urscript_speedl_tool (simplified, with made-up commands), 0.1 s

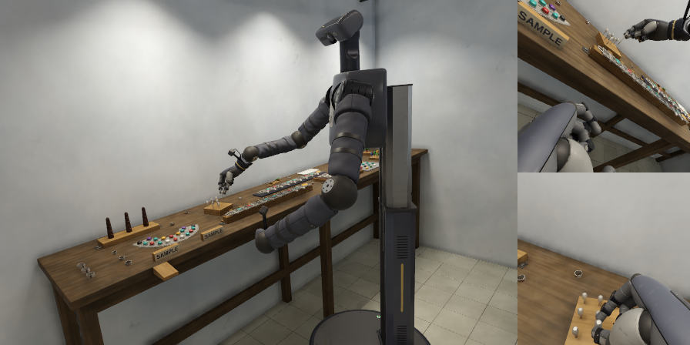R -207 417 1535, -32 88 -34, -73 0 68, 0, tips 15 36 124, 17 56 125, 6 44 65, -10 41 58, -21 40 52. L 25 509 1215, 63 24 74, 78 -22 -59, 28, tips 16 -17 107, 17 -77 108, 6 -44 74, -10 -40 66, -21 -39 60. Base. Camera 521, -2 22 98, 100 9 0

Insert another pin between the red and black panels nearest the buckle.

right: speedl(in_tool([-0.102, -0.121, -0.139, -0.44, -0.37, -0.69]), a=5)
right: rq_move(255)
right: set_thumb([0.000, 0.000, 0.000])
right: set_index([0.000, 0.000, 0.000])
right: set_middle([0.000, 0.010, 0.000])
right: set_ring([0.000, 0.000, 0.000])
right: set_little([0.000, 0.000, 0.000])
left: speedl(in_tool([0.000, 0.000, 0.000, 0.00, 0.00, 0.00]), a=5)
left: rq_move(180)
left: set_thumb([0.000, 0.000, 0.000])
left: set_index([0.000, 0.000, 0.000])
left: set_middle([0.000, 0.000, 0.000])
left: set_ring([0.000, 0.000, 0.000])
left: set_little([0.000, 0.000, 0.000])
set_base([0.000, 0.000, 0.00])
